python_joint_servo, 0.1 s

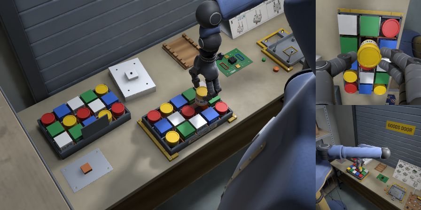R joints 83 77 -106 133 -74 -17 -13, 454 -435 162, 0 0 -100, -92 39 0, 46, tips 0 -35 176, 15 34 178, -15 34 178. Torso joints 916. Base. Camera 125 452 1268, 32 -52 -79, -85 -52 0
arm.servo_j([1.456, 1.339, -1.855, 2.324, -1.300, -0.293, -0.224])
arm.gripper.move(0.046)
arm.move_thumb(0.000, -0.035, 0.176)
arm.move_index(0.015, 0.034, 0.178)
arm.move_middle(-0.015, 0.034, 0.178)
torso.move(0.916)
base.move(0.000, 0.000, 0.000)

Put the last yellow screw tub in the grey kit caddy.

arm.servo_j([1.452, 1.336, -1.855, 2.322, -1.294, -0.296, -0.224])
arm.gripper.move(0.031)
arm.move_thumb(0.000, -0.026, 0.174)
arm.move_index(0.015, 0.027, 0.177)
arm.move_middle(-0.015, 0.027, 0.177)
base.move(0.000, 0.000, 0.001)
